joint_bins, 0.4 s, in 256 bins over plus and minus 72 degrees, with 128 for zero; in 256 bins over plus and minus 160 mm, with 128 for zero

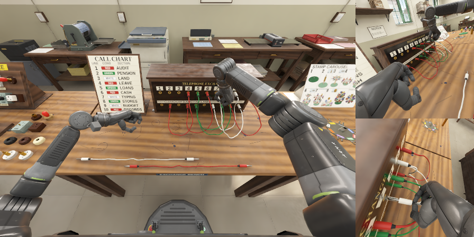R joints 80 25 -70 62 56 -104 141, 619 -236 170, 27 30 -92, -24 -90 -36, 0, tips 16 37 106, 19 53 108, 7 45 63, -10 44 55, -22 42 51. L joints 20 47 -13 107 89 -58 -12, 453 196 155, 1 -52 -85, -77 54 -34, 7, tips 18 -31 106, 18 -63 108, 6 -43 74, -10 -40 66, -21 -39 59. Torso joints 320. Base. Head 0 46. Camera 84 1 611, 68 0 -73, 0 -100 0

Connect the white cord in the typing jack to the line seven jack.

129 126 128 123 128 129 126 0 128 128 128 128 128 128 128 128 128 128 128 128 128 128 128 128 128 128 128 128 128 128 20 128 128 128 128 128 128 128 128 128 128 128 128 128 128 128 128 128 128 128 128 128
